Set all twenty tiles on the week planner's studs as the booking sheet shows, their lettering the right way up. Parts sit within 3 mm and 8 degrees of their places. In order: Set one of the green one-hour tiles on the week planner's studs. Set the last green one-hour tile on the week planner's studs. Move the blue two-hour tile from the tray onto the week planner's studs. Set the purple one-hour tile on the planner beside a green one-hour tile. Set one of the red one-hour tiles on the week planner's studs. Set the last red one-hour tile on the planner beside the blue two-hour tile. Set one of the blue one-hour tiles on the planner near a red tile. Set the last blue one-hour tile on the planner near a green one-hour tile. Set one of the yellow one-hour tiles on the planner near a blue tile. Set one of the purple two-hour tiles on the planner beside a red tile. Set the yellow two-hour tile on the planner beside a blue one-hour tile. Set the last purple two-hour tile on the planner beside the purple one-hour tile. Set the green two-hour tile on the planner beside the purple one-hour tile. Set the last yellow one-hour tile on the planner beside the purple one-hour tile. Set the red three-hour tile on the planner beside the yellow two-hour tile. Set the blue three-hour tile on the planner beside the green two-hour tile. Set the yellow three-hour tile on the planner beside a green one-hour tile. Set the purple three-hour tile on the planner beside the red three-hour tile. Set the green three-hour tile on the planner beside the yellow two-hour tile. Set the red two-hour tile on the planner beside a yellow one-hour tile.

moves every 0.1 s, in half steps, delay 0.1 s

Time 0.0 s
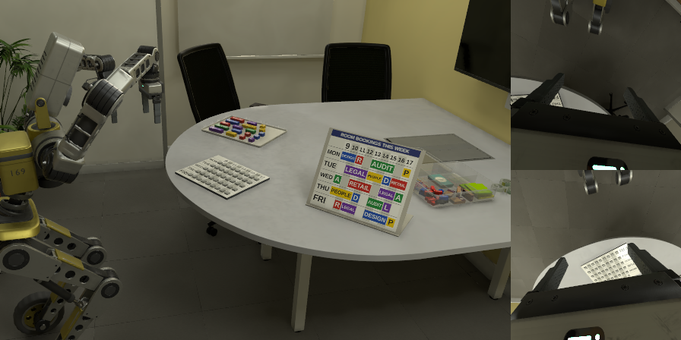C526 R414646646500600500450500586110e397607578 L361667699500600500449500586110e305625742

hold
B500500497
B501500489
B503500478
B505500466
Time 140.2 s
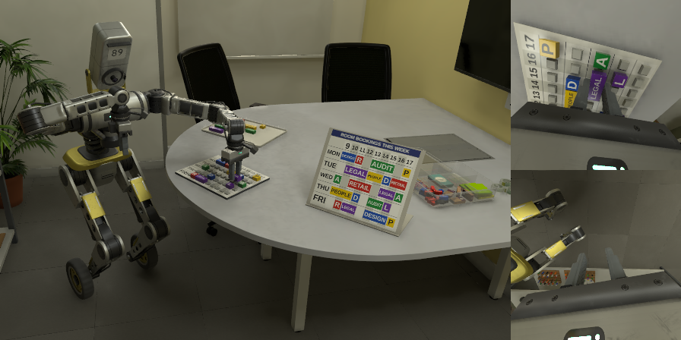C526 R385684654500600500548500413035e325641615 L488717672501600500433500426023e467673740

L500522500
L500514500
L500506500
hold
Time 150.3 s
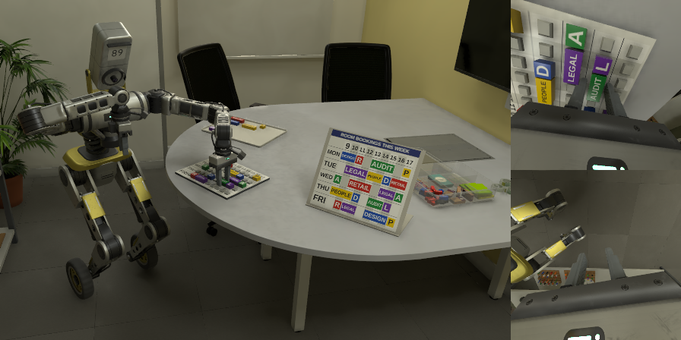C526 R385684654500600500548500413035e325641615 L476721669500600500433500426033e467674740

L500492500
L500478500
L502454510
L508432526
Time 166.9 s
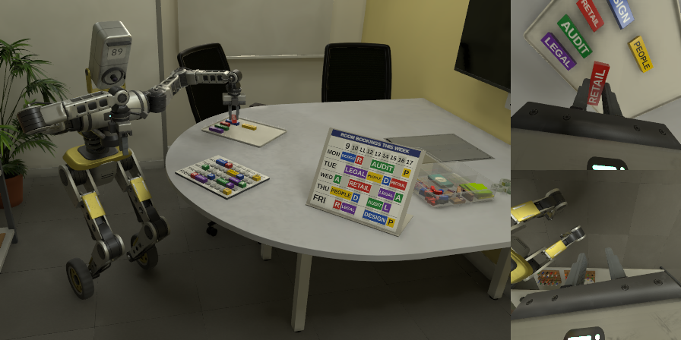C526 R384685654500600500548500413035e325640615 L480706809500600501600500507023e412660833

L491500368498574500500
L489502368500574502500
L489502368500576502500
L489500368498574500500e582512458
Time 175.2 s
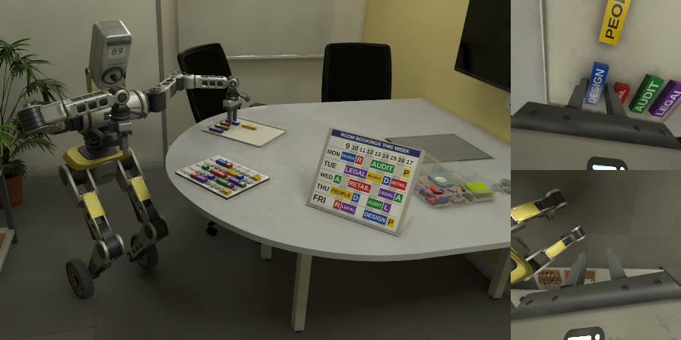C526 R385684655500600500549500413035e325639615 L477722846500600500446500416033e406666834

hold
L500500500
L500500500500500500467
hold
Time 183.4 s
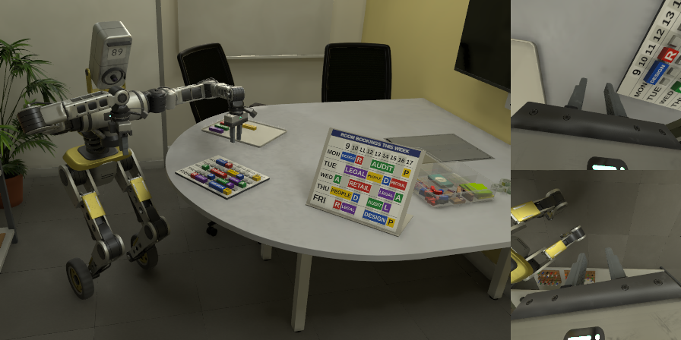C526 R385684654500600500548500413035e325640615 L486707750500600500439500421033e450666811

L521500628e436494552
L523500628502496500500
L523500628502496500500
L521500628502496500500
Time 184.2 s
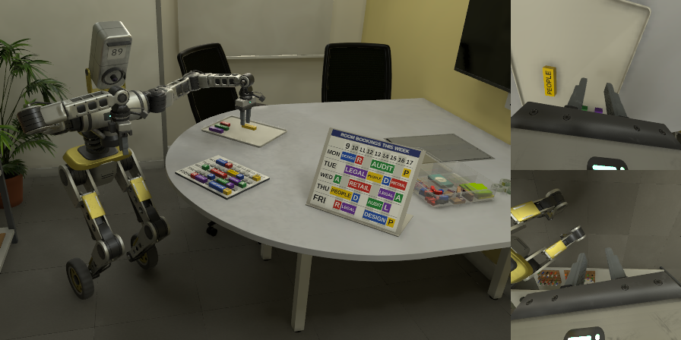C526 R385685655500600500548500413035e325641615 L496707809499600500444499417033e427662827

L520520610502498498500
L516530580502498498500
L510536546
L506530518
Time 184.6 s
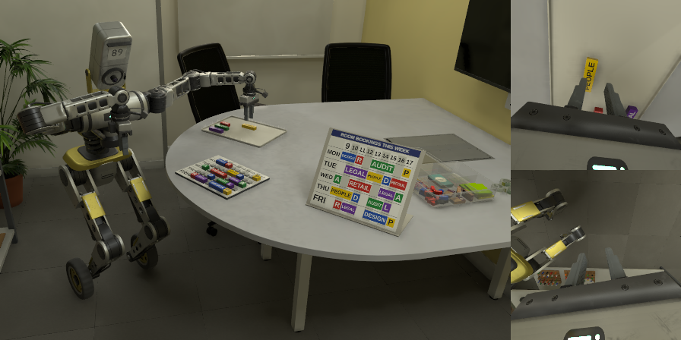C526 R385684655500600500549500413035e325640615 L499711829500600500446500416033e428662827

L502520504
hold
hold
hold
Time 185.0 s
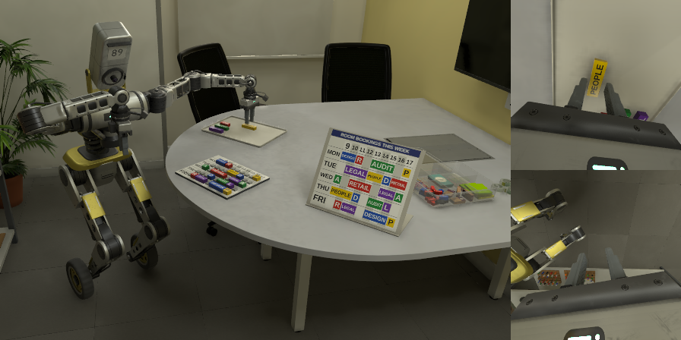C526 R385684654500600500548500413035e325640615 L500715831500600500445500416033e428662827

L502514498
L502530496500498500500
L502534496e504510500
L502528498e504512500
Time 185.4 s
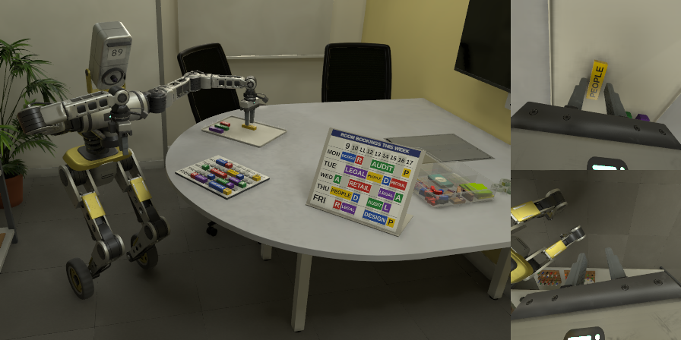C526 R385684654500600500548500413035e325640615 L500720831500600500446500416033e428663827

L500516500
L500506500
hold
hold
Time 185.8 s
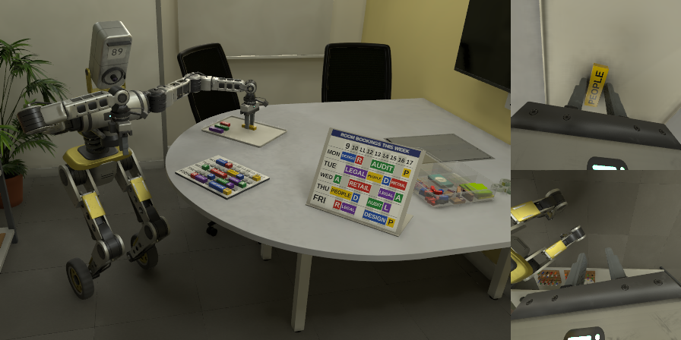C526 R385684654500600500548500413035e325640615 L500722831500600500446500416033e428664827

L500500500500500500467
hold
hold
hold
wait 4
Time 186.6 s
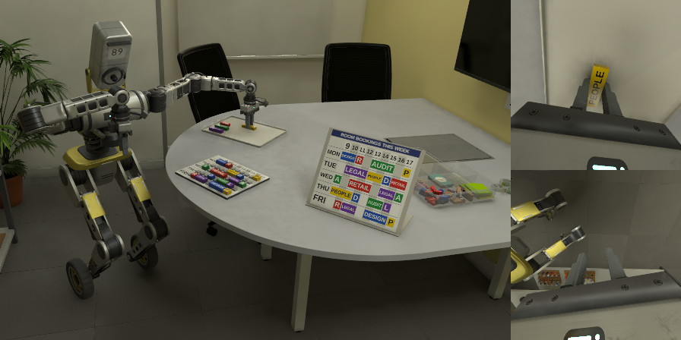C526 R385684654500600500548500413035e325640615 L500722831500600500446500416023e428664827

L500492500
L500478500
L496454492
L492426478
L482424450500502502500
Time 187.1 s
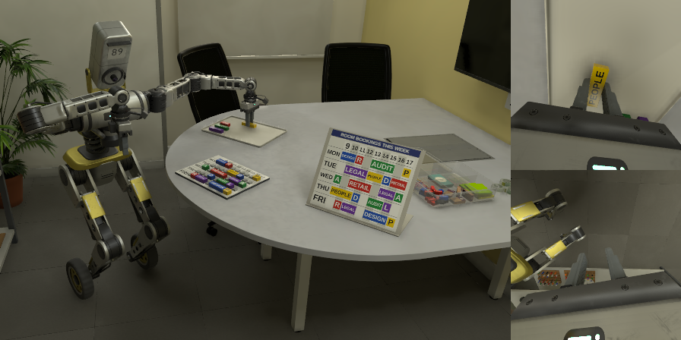C526 R385684655500600500548500413035e325640615 L500717830500600500446500416023e428663827

L472448416500504502500e486498506
L464476392e488504506
L461490382498504500500e492502504
L459498378e500500500
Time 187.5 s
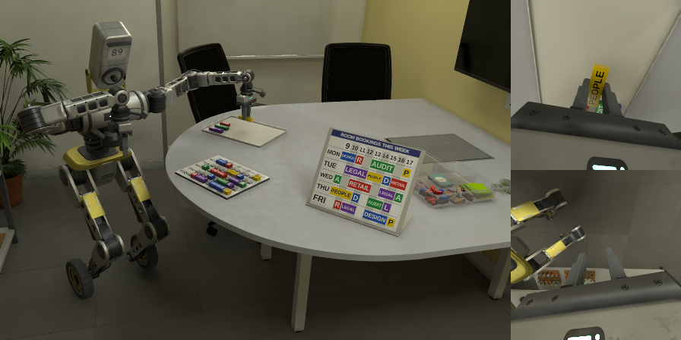C526 R385685654500600500548500413035e325640615 L495706814500600501445501417023e425662828

L459502376498504502500e514504494
L461502376498504502500e526504488
L461502376498504500500e534508484
L459502376498504500500
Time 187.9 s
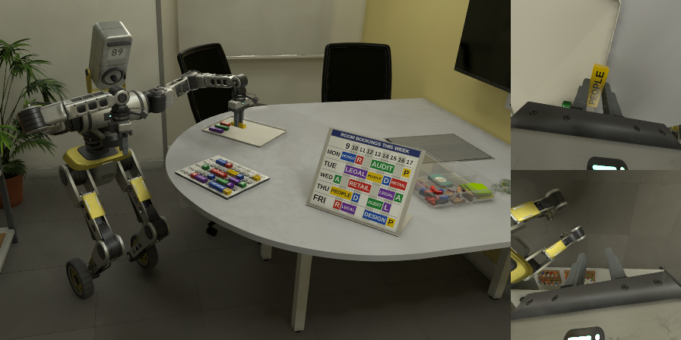C526 R385684655500600500549500413035e325640615 L485705785500600501442501419023e429663826

L459500376500504502500
L461500378500504502500
L461502378498506500500
L459502378
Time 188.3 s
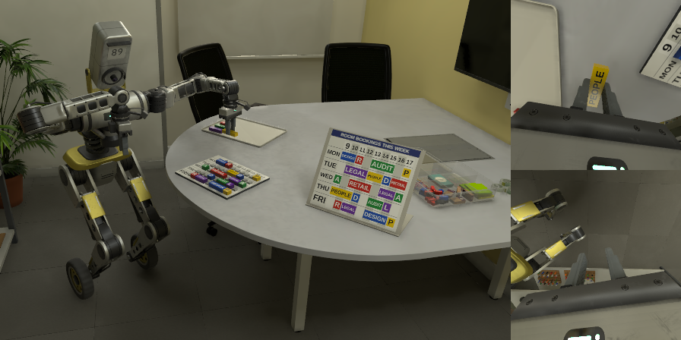C526 R385684654500600500548500413035e325640615 L478705761500600501440501420023e439664820

L461500378498504500500
L461500380500504502500
L461500380500504502500
Re500500500 L461500378500504500500e564512388
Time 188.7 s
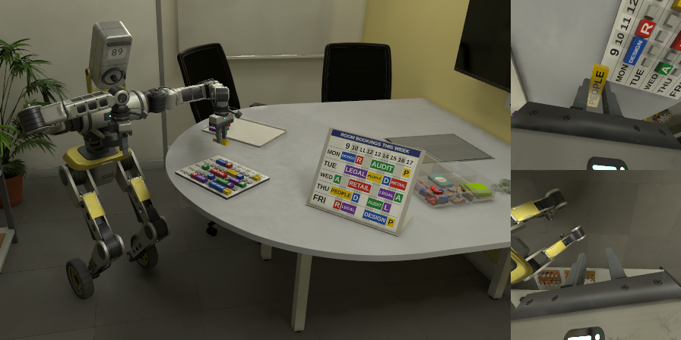C526 R385684655500600500548500413035e325640615 L469706735500600500437500422023e455667804

L461498378498504500500
L461498380498504500500
L461502380498504500500
L464508392
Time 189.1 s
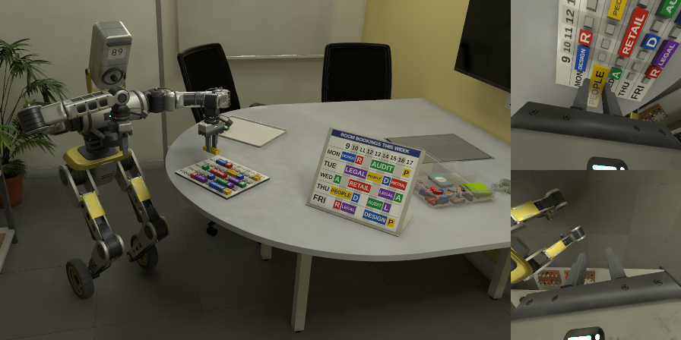C526 R385684655500600500548500413035e325640615 L460705709500600500435500424023e467669778

L470518414500502500500
L480528446500502500500
L492536474498502500500
L500532494
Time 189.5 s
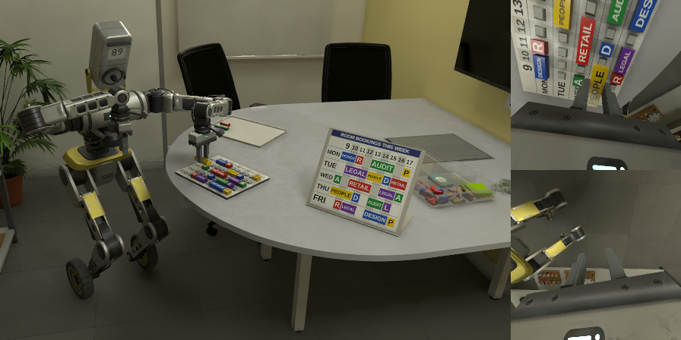C526 R385684654500600500549500413035e325640615 L454710690500600501433500426023e469672758

L500522500
L500510500
L500504500
hold
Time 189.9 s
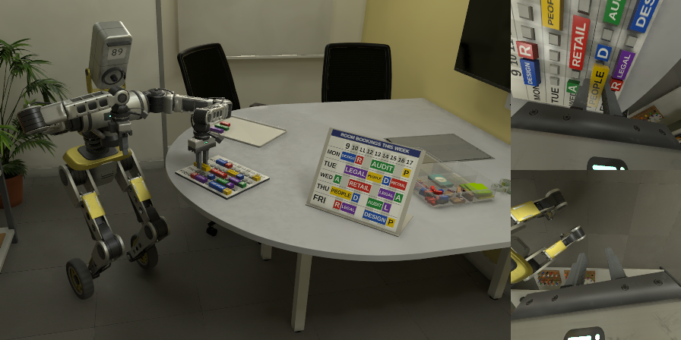C526 R385684654500600500548500413035e325640615 L454714689500600500433500426023e469674759

hold
L500512500
L502522500
L502528500
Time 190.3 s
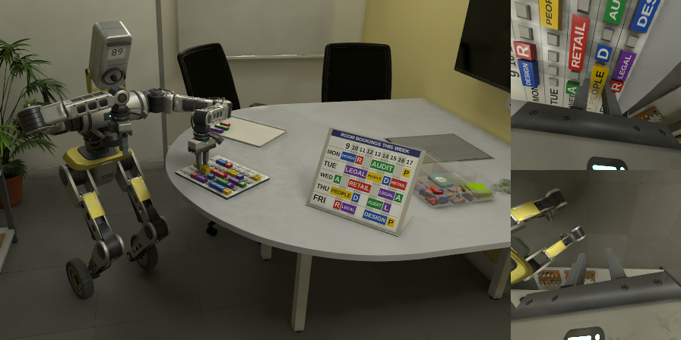C526 R385684654500600500548500413035e325640615 L454716689500600500433500426023e469674759

L500526500
L500520500
L500514500
L500508500
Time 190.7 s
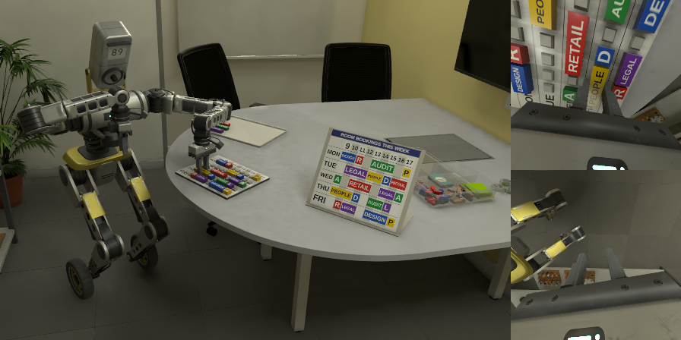C526 R385684654500600500548500413035e325640615 L454721689500600500433500426023e469676759

hold
hold
L500502500500500500510
hold
hold
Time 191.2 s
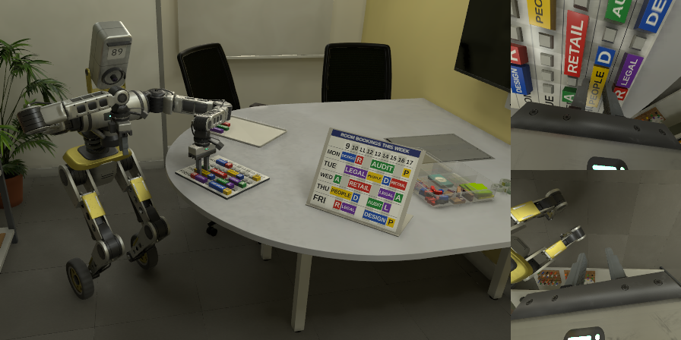C526 R385684654500600500548500413035e325640615 L454721689500600500433500426033e469677759

hold
L500492500
L500478500
L500458510
L502438528
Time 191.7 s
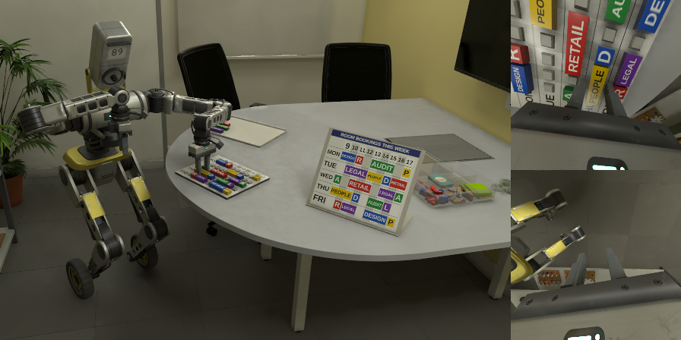C526 R385684654500600500548500413035e325640615 L454718690500600500433500426033e469675760

L506442558
L510468592500498500500
L512490616
L511498626502498500500
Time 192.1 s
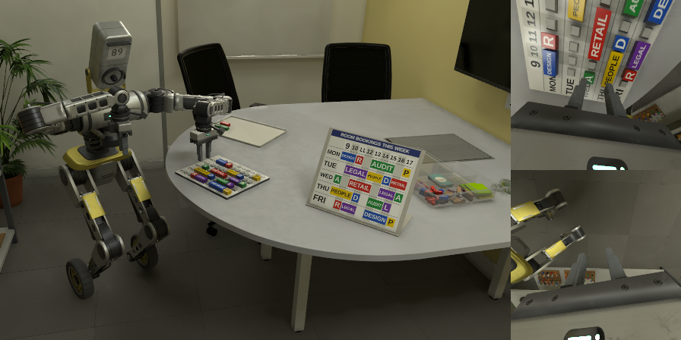C526 R385684654500600500548500413035e325640615 L455709705500600499434500425033e467671778

L511500628502498500500
L511500630
L511502630502498502500
L511500630500496502500
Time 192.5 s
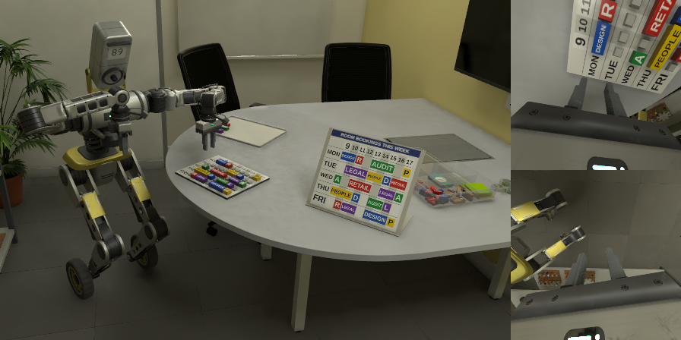C526 R385684655500600500548500413035e325640615 L458708732500600500434500424033e453666807

L513500630500496500500e386480610
L511500630e380488589
L513500630502498500500
L513500630502496500500
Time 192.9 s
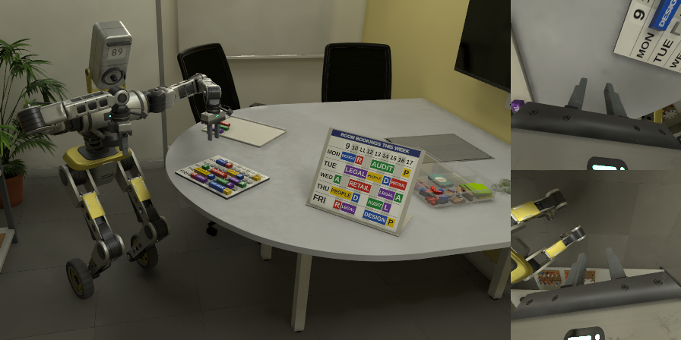C526 R385684655500600500548500413035e325640615 L460709757500600499436499423033e434663824

L511500630
L511500630502498500500
L511500626502498500500e420502516
L511500618e436506510
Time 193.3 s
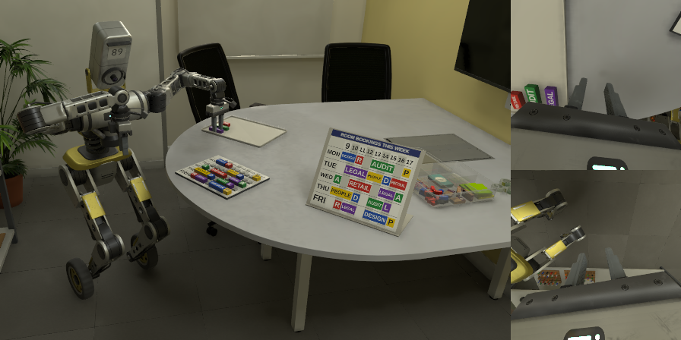C526 R384684654500600500548500413035e325640615 L463709788500600500438500422033e405661834

L510500592e456506506
L506500558
L504502526502498500500
L502500508
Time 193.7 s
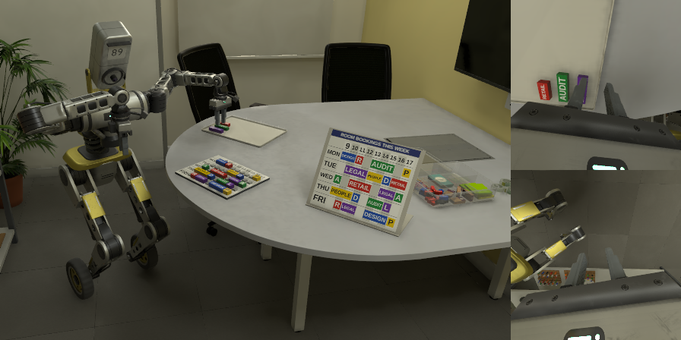C526 R385684655500600500548500413035e325640615 L465709805500600500438500421033e399662834

L500500500500500500500
hold
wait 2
B500500501
B500500511
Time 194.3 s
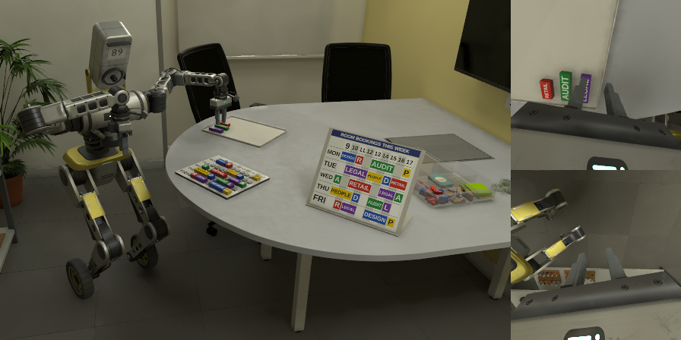C526 R385684654500600500549500413035e325640615 L465709806500600500439500421033e399662834

B500500525
L500500502 B500500534
B500500529
B500500514
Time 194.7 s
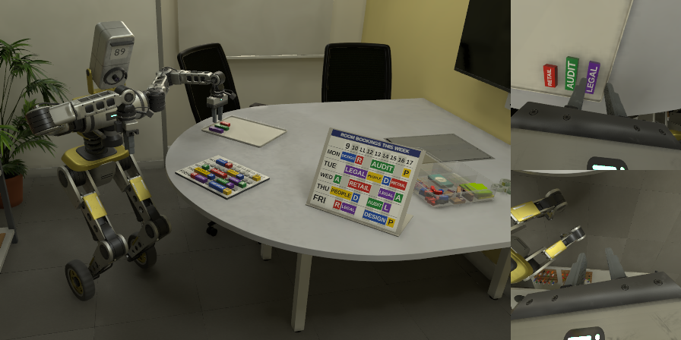C526 R390684658500600500555500416035e332640614 L459709815500600500445500417033e392662838

hold
hold
hold
hold
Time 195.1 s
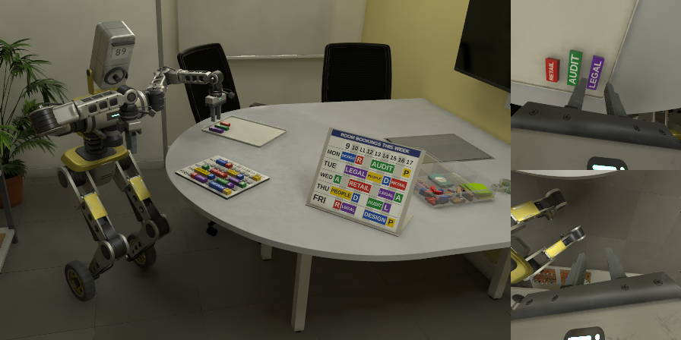C526 R391684658500600500556500417035e335640614 L458709816500600500446500416033e390662839

L502512500
L502526500
L502540500
L504548500
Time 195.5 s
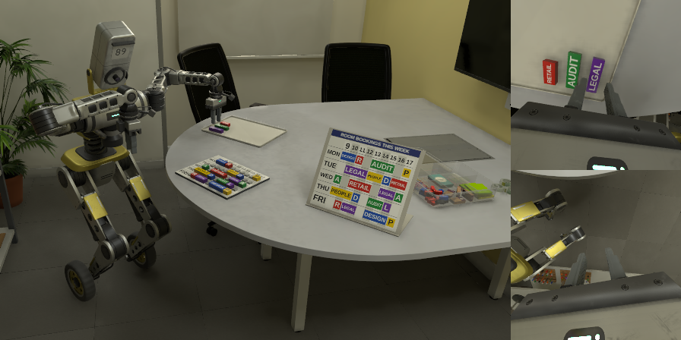C526 R391684658500600500556500417035e335640614 L458714816500600500446500416033e390662839

L502544500
L502534500
L500524500e502510500
L500516500
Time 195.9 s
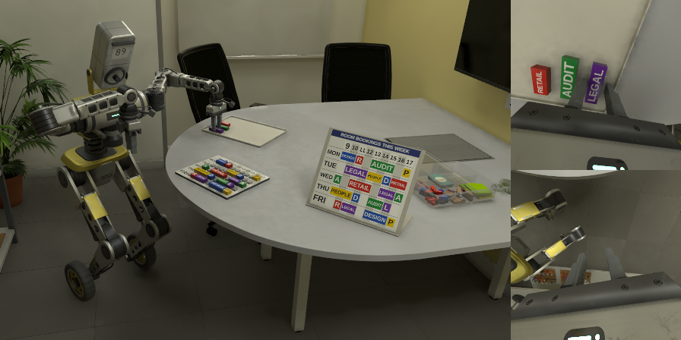C526 R391684658500600500556500417035e335640614 L459722816500600500446500416033e390664839

hold
hold
hold
L500500500500500500467
hold
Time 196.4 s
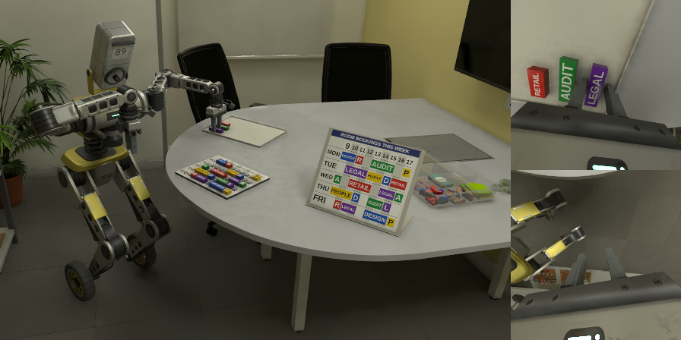C526 R391684658500600500556500417035e335640614 L459722816500600500446500416033e390664839

hold
hold
L500492500
L500478500
L502454490
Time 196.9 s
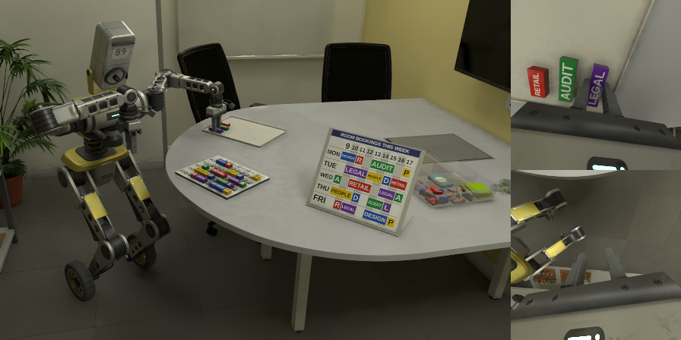C526 R391684658500600500556500417035e335640614 L459722816500600500446500416023e390664839

L504426474500502500500e514490500
L506424442e532490500
L510448404500504500500e562492496
L515476378500506502500e586494492
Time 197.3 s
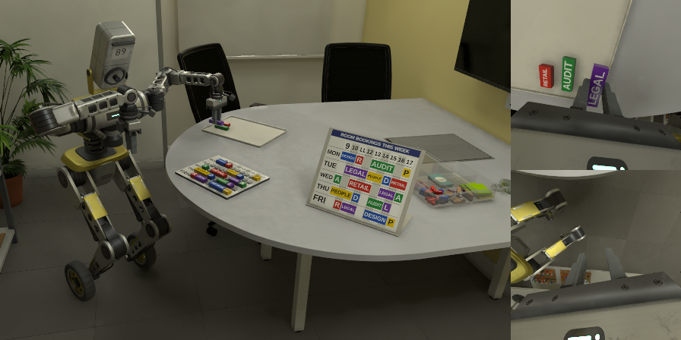C526 R391684658500600500556500417035e335640614 L460707807500600500445500417023e397661838

L517492366500506502500e604498484
L517500364498506500500e616504470
L517500362498506500500
L517500362498504500500
